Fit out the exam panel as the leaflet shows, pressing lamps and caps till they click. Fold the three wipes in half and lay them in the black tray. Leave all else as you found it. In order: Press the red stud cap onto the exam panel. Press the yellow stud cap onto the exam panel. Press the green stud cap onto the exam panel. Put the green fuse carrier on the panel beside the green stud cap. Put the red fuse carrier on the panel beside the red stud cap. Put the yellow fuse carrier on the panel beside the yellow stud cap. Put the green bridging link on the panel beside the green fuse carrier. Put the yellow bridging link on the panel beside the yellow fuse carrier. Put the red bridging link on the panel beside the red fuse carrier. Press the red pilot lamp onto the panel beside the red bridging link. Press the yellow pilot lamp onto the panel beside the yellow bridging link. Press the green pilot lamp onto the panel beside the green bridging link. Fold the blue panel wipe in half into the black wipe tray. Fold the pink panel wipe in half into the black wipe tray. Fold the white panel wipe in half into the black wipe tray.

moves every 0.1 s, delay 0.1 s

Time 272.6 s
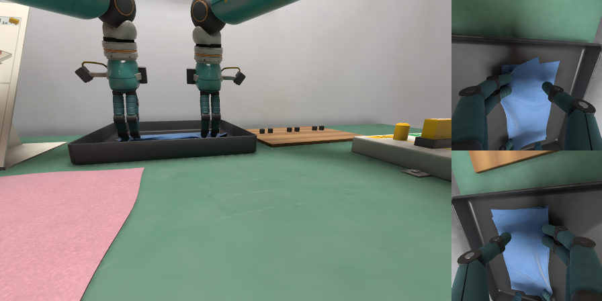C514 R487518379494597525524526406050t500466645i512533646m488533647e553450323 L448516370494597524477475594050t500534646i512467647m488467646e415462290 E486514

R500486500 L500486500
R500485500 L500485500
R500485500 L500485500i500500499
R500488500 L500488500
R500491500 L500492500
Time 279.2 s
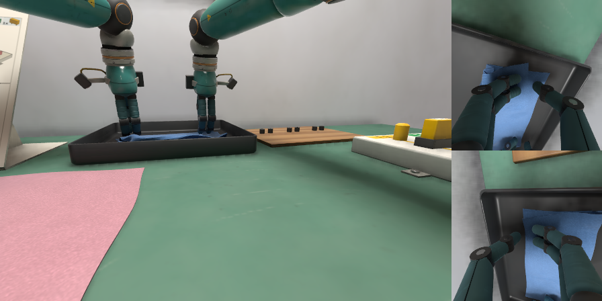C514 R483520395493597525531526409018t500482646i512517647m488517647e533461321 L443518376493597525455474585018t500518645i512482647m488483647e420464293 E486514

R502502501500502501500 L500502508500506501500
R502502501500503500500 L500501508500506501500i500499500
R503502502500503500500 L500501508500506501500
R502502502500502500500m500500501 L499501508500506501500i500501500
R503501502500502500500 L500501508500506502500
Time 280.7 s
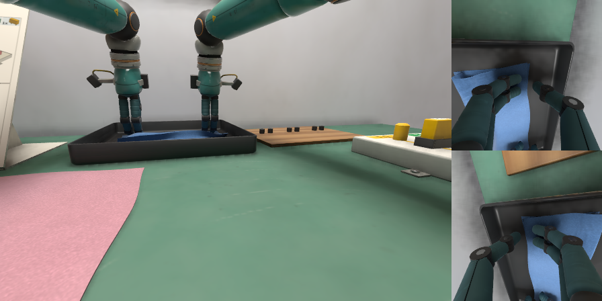C514 R485520396494597525520526406018t500482646i512517647m488517646e535460322 L443519385494597525480474595018t500518645i512483647m488483647e440465296 E486514

hold
R500497501t500493500i500509501m500507500 L500497500t500507500i500492500m500492500
R500492500i500511501 L501492499i500491499m500490500
R500481497i500509500 L501481497m500492500
R502471493i500502499 L501472493i500497500m500497500
R504471484498500500500 L503472484499500500500m500501500
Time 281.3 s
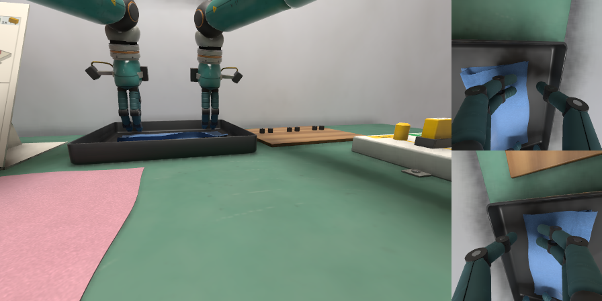C514 R486512395494597525520526406033t500475646i512526647m488524646e538455322 L443511383494597525480474594033t500525645i512475646m488475647e435460295 E486514

R506478476497500500500i500498500 L505479476498500499500
R507483470497500499500 L505484469497500499500i500501500m500501500
R508485463496500499500i500499500 L506487463496500499500
R507489459496500499500 L506490458496500499500
R505493457496500499500 L504495456496500499500
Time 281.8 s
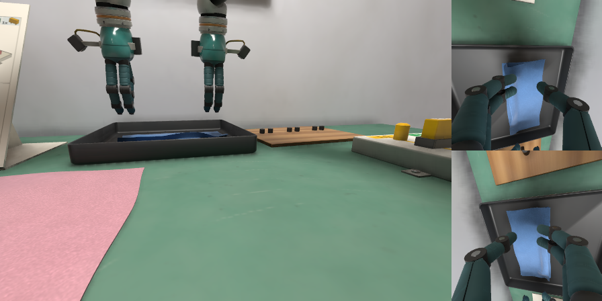C514 R490503377495598520520521404032t500475646i512524647m488524646e555445322 L446502366495598521479479595032t500525645i512476647m488476647e413455289 E486514

R503498456495499499500 L502498456496500499500
R502499455495499499500 L502500456495500499500
R502500455496500499500 L502501455495500498500
R502500456496500499500 L502501455495500498500
R501500456496500499500 L501500456496500499500
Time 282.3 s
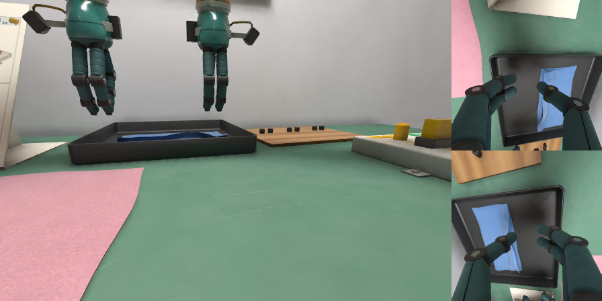C514 R492503353497599513521514403032t500475646i512524647m488524646e566440320 L447502341496599514478485597032t500525645i512476647m488476647e397454280 E486514

R501500456496499499500e509491495 L502500456496500499500
R501500456496499499500 L500501456496500499500
R498500456495500499500 L497502456495500499500
R492502458496500499500 L493502458496500499500
R484505460497500499500 L485505460496500499500
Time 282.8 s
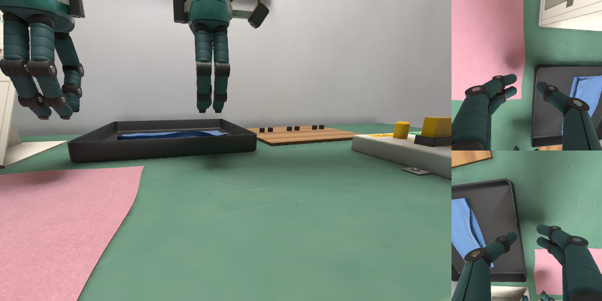C514 R492502329498600507521507403032t500475646i512524647m488524646e568436318 L446502317498600508478492597032t500525645i512476647m488476647e386454271 E486514

R477506462497500499500 L479506462497500499500
R474506464497500499500 L475507464497500499500e474498466
R474506464497500500500 L474507465497500499500e477495464
R474506464498500500500 L475506465497500499500
R474507465498500500500e468497497 L475507465
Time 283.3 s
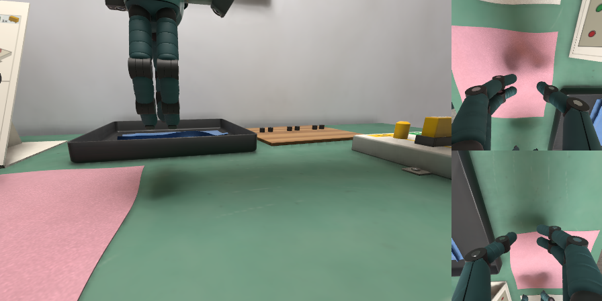C514 R480505310499600503521503402032t500475646i512524647m488524646e557435319 L435505299499600504478496597032t500525645i512476647m488476647e375453256 E486514

R474510465497500500500e466499496 L475510466497500500500
R478515469 L478515470497500500500
R485522479499500500500 L486522479
R492524488 L493524488
R496516494 L497516495
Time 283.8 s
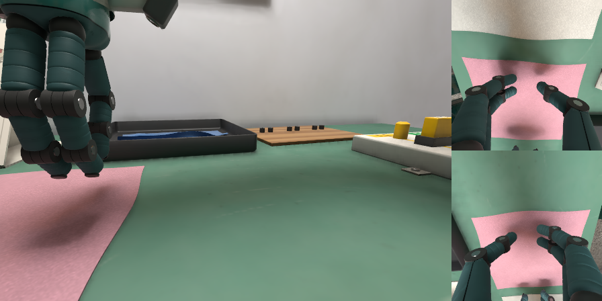C514 R469515294500600500521500402032t500475646i512524647m488524646e539438318 L424515283500600501478499598032t500525645i512476647m488476647e366453235 E486514

R499508498 L499508498
hold
hold
hold
R500501500 L500501501
R500504499 L500503501
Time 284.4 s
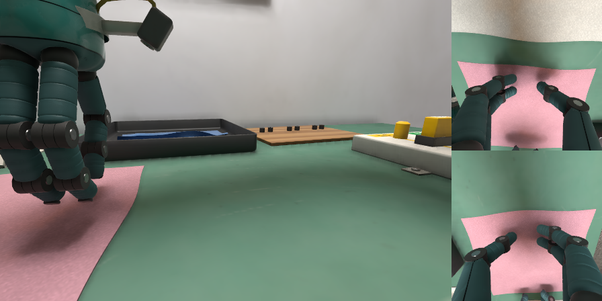C514 R469517293500600500521500402032t500475646i512524647m488524646e538439318 L423517283499600501478499598032t500525645i512476647m488476647e366454235 E486514

R501507499 L500506500
R501509499 L500507500
R501509499 L500506501
R501508499 L500506501
R501506499 L500506501
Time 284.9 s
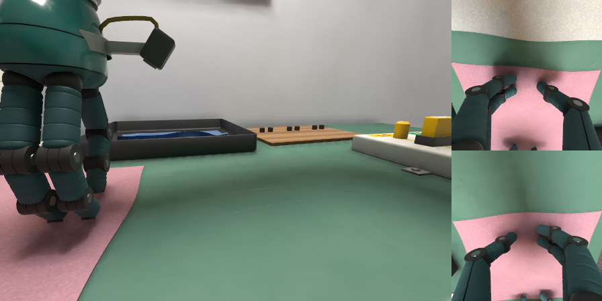C514 R469521292500600500522500402032t500475646i512524647m488524646e537441319 L423520283499600501478499598032t500525645i512476647m488476647e366455236 E486514

R501504500 L500504500
R500504500
hold
R500503500
hold
R500502500
L500502500
Li500500501
hold
Ri500500501
hold
L500502501
Rt500505500i500495500m500496500 Lt500495500i500505500m500504500
Lm500505500
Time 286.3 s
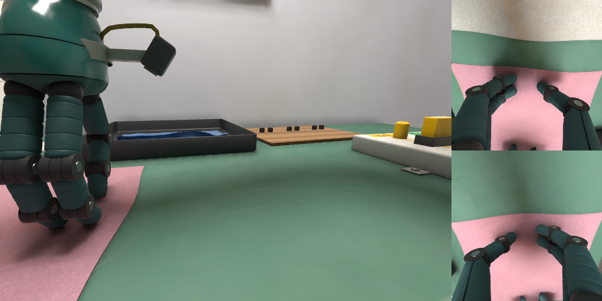C514 R469522292500600500522500402032t500475646i512523647m488524646e537441319 L423520283499600500478500598031t500525645i512476647m488476647e366455236 E486514

Ri500495500m500496500 Lt500495500
Rt500506500i500494500m500496500 Lt500495500i500501500m500505500
Rt500505500i500499500m500496500 Lt500495500m500505500
Rt500505500m500496500 Lt500495500
Rt500505500m500496501 Lt500495500m500501500
